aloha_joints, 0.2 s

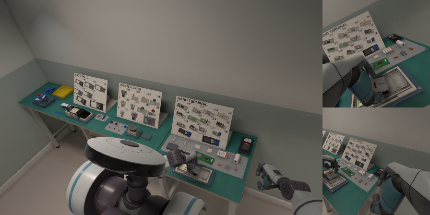R joints 72 95 -68 123 99 -23 8, 554 -376 176, 3 40 -92, 95 26 15, 14, tips 24 34 133, 26 82 135, 8 54 93. L joints 44 24 -45 127 8 -94 56, 568 -6 48, 1 -14 -99, -100 -2 0, 28, tips 21 -24 153, 22 -90 154, 9 -56 79. Torso joints 474. Base. Camera -170 -356 1259, 63 44 -64, 47 -87 -13
[0.768, 0.417, -0.785, 2.222, 0.131, -1.638, 0.981, 0.24, 0.021, -0.024, 0.153, 0.022, -0.090, 0.154, 0.009, -0.056, 0.079, 1.255, 1.664, -1.183, 2.150, 1.735, -0.403, 0.134, 0.12, 0.024, 0.034, 0.133, 0.026, 0.082, 0.135, 0.008, 0.054, 0.093, 0.474, 0.000, 0.000, 0.000]

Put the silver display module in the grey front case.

[0.763, 0.422, -0.783, 2.224, 0.141, -1.635, 0.975, 0.11, 0.022, -0.031, 0.152, 0.022, -0.085, 0.154, 0.009, -0.055, 0.080, 1.255, 1.664, -1.184, 2.150, 1.735, -0.403, 0.133, 0.12, 0.024, 0.034, 0.133, 0.026, 0.081, 0.135, 0.009, 0.055, 0.093, 0.474, 0.000, 0.000, 0.000]
